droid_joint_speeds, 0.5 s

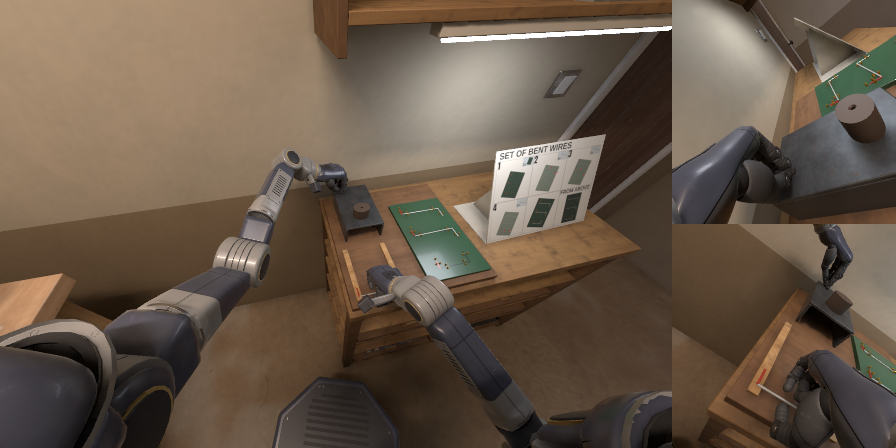R joints 77 22 -110 119 12 -74 25, 381 -68 25, -3 9 -100, 95 32 0, 7, tips 17 31 106, 18 63 108, 6 43 74, -10 40 66, -22 39 60. L joints 2 61 -10 33 55 -61 -62, 717 54 99, 19 -24 -95, -55 78 -30, 0, tips 15 -49 121, 22 -54 127, 4 -50 124, -12 -51 122, -27 -53 109. Torso joints 604. Base. Camera 107 8 623, 65 7 -75, 10 -99 0

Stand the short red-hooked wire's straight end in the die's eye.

[0.00, 0.00, 0.00, 0.00, 0.00, 0.00, 0.00, 1.00, 0.000, 0.010, -0.002, 0.001, -0.018, -0.001, 0.000, 0.000, 0.000, 0.000, 0.000, 0.000, 0.000, 0.000, 0.000, 0.00, 0.00, 0.00, 0.00, 0.00, 0.00, 0.00, 1.00, 0.000, 0.000, 0.000, 0.000, 0.000, 0.000, 0.000, 0.000, 0.000, 0.000, 0.000, 0.000, 0.000, 0.000, 0.000, 0.000, 0.000, 0.000, 0.000]
